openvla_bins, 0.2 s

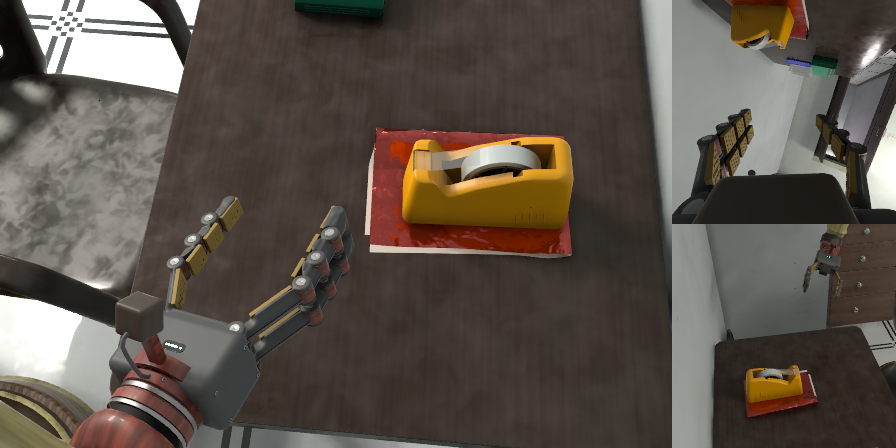R -46 1 712, 43 -69 58, -88 -17 44, 95. Camera 885, -1 -49 -87

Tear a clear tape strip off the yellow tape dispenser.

145 128 138 112 147 101 106
